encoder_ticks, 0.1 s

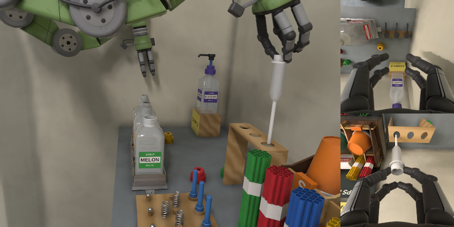R joints 12 30 35 65 139 127 38, 699 -313 1148, 47 -3 -88, 6 100 -1, 21, tips 18 -18 147, 18 19 147, -18 6 143, -18 -6 143. L joints 17 -4 51 77 126 147 9, 527 314 1025, 21 -2 -98, 11 99 0, 36, tips 18 26 147, 18 -26 146, -18 -26 146, -18 26 146. Torso joints 804. Base. Camera 314 -778 1156, 27 92 -27, 96 -27 5
2186,2387,2442,2792,3626,3494,2479,21,18,-18,147,18,19,147,-18,6,143,-18,-6,143,2245,2005,2624,2921,3480,3721,2154,36,18,26,147,18,-26,146,-18,-26,146,-18,26,146,804,0,0,2048

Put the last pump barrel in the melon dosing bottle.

2179,2386,2491,2784,3580,3572,2433,6,18,-5,143,18,0,140,-18,1,141,-18,-1,141,2246,2004,2624,2921,3480,3721,2153,36,19,27,147,18,-27,147,-18,-27,147,-18,27,146,804,0,0,2048
